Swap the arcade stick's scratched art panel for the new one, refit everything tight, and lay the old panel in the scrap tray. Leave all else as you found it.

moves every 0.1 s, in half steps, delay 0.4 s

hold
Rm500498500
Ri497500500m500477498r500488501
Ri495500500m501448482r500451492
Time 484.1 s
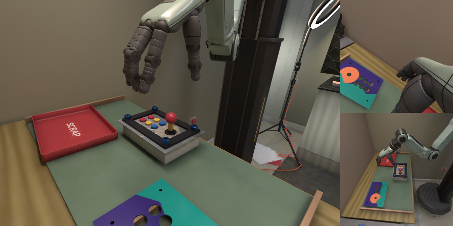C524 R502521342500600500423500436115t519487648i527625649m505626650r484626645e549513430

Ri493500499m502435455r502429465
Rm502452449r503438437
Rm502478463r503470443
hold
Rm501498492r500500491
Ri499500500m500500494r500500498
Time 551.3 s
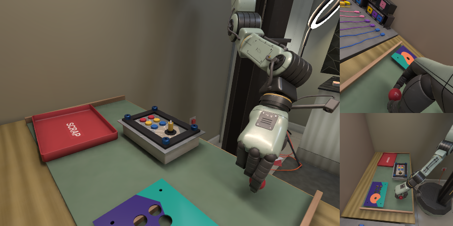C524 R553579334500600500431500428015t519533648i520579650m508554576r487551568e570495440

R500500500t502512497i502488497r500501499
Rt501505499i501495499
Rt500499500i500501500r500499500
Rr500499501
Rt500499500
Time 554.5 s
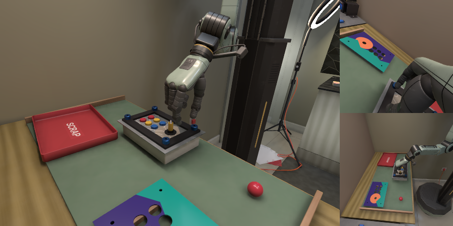C524 R508555377501600500427501432026t519525649i520587650m508552589r487548579e562509477

R498506500
R500506500
hold
hold
hold
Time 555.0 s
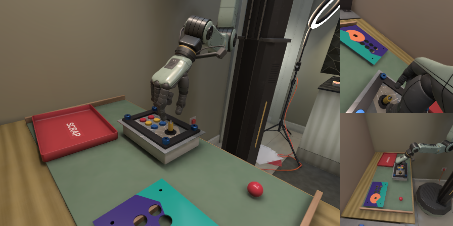C524 R503557381501600500427501432026t519525649i520587650m508552589r487548579e562509480

R500510500t500503500i500496500
R500522500t500505500i500494500
R500528500i500494500
R500528498t501504500i501494500
R500520500t501504500i501494500
R500512500i501494500
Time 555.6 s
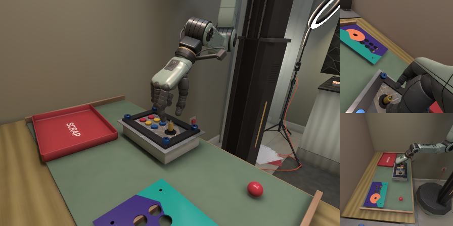C524 R503560381500600500427501432022t519528649i520584650m508552589r487548579e562509481

R500506500t500504500i501494500
Rt500504500i501494500
Ri500494500
Rt499504500i500494500
Rt499504500i500494500
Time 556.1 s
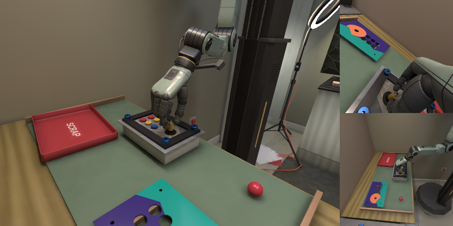C524 R503565381500600500427501432013t520533649i521576650m508552589r487548579e562509481

Rt500504500i500499499
Rt500505500
Rt500503499i501493498
Rt501506498i502488497m500500497r500501498
Rt501508497i502484496m500499496r500500496
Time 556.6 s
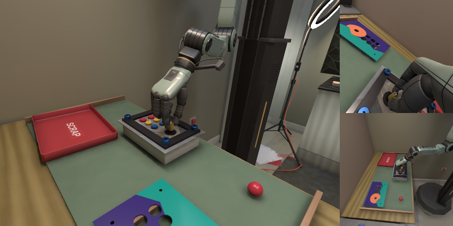C524 R503565380500600500427500432004t519538649i521570651m508552589r487548579e562509481

Ri502486496
Rt501509497m500500496r500500496
R502496502i502488496m500500496r500500497
R502480502m500500496r500500497
R502462502m500500496r500501497
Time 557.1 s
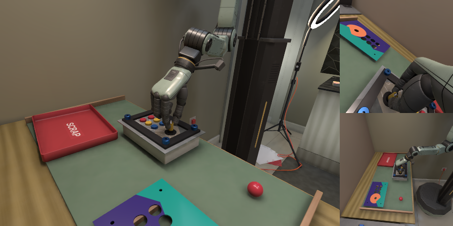C524 R503565380500600500427500432002t519539648i522568651m508552586r487548576e562509481

R502452502
R506452500500500500500m500500496r500501497
R518464489t501508498i502490497r500501497
R533482477t501507498i502491497m500501497
R562494458t500507499i501492498r500501498
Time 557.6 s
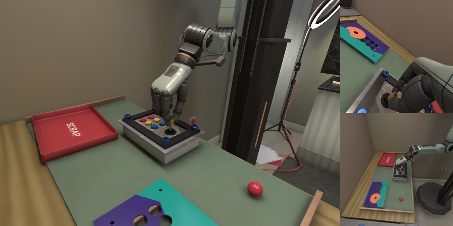C524 R503559380500600500427500432002t519539648i522568651m508552581r487549572e562509480

R588500441t500506499i500493498m500501500r500501500
R600502434t500505499i500494498m500500502r500500501
R602504434t501507499i501493498
R600508436t501508498i501492497m500500501
R596510436t501509498i501491497m500501499r500501499
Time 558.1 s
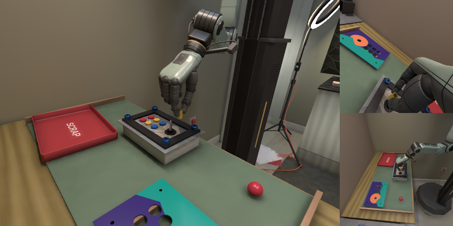C524 R517553372500600500427500432004t519538649i522568651m508553577r487551568e563508476

R586528443t501510497i502490496m500501498
R572550451t501511497i502489497
R553570466r500500499
R533582479m500500499
R514578491
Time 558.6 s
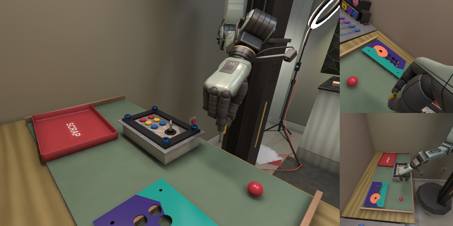C524 R544557354500600500427500432004t519538649i522568651m508554577r487551569e567506464

R504568498
R498550500
R498532502
R500516502
Rt501507498i501492497
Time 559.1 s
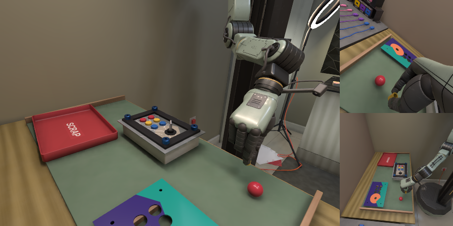C524 R553577349500600501427500432003t519539649i522568651m508554576r487551568e570503457

Rt501504499i500495498m500500501r500500501
Rm500499503r500499502
Rt501504499i501496499m500499502
Rt500502500i500498500m500500499r500500499
Rt499500500i501500500
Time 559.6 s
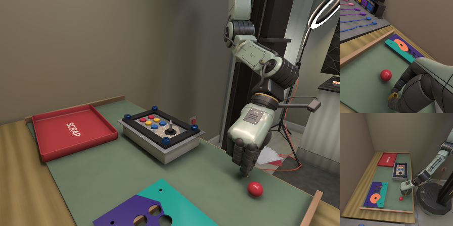C524 R553581349500600500427500432004t519538649i522568651m508554576r487551568e570503456

Rt500499500i500500499
Ri500501500
Rt500499500
Rt500497500i500503500
Rt500494500i499507499m500500502r500499503
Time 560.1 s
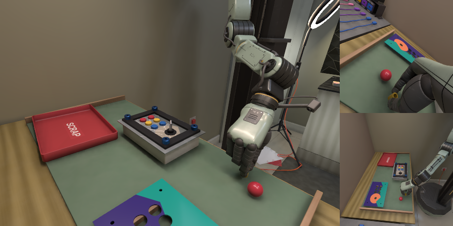C524 R553581349500600500427500432005t519537649i522569651m508554576r487551568e570503456

Rt500491500i498512499m500497505r500499506
Rt500490500i498513500m500499508r500499506
Rt500489500i498513500m500500505r500499507
Rm500500503r500499506
Rt500496500m500500503r500499505
